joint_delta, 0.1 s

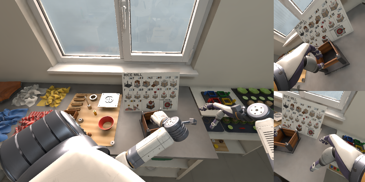R joints 54 9 -44 56 73 -67 -13, 640 22 202, -31 30 -90, 70 72 0, 96, tips 15 -12 123, 21 106 124, 4 106 125, -13 107 122, -28 104 102. L joints 4 -1 -23 115 -45 -106 62, 454 201 156, 4 12 -99, -53 -84 -13, 19, tips 15 -30 124, 24 -64 125, 6 -64 125, -10 -41 64, -21 -39 59. Torso joints 888. Base. Camera 111 56 753, 53 49 -69, 68 -74 0

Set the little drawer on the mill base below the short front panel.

R501499500497501500498500t500500500i500500500r500500500l500500500 L501500500498500501501501t500499500i500500500m500500500r500500501l500500500 B501499502
